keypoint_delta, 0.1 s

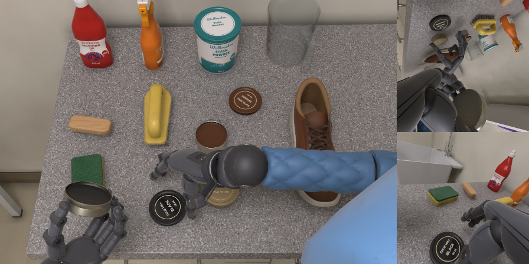R -67 869 421, -26 95 -17, -62 -3 79, 92, tips 17 -8 123, 29 102 125, 6 101 124, -13 41 62. L -187 681 308, 31 -75 58, -66 -62 -43, 64, tips 17 -7 123, 27 -89 125, 6 -87 125, -16 -82 121. Camera 932, -2 84 54, 100 2 0

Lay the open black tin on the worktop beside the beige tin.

R543473522486488483495498479t500500500i500499500m500501500r500499504 L501500500510508507490490494t502488500i499507500m500505500r500500500
